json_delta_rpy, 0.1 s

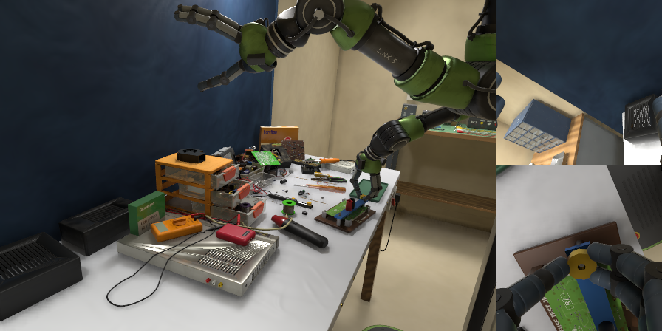R 302 -153 59, -1 1 -100, -90 44 1, 14, tips 0 -16 144, 12 15 146, -12 15 146. L 562 443 495, 93 35 -9, 12 -54 -83, 126, tips 0 75 145, 12 -74 147, -12 -74 147. Base. Camera 170 945 475, 45 -84 -30, -87 -49 3

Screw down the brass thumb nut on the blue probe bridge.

{"right": {"position": {"x": -0.3, "y": 0.3, "z": -0.1}, "rotation": {"roll": -0.2, "pitch": 0.0, "yaw": -11.7}, "grip": 0.00}}
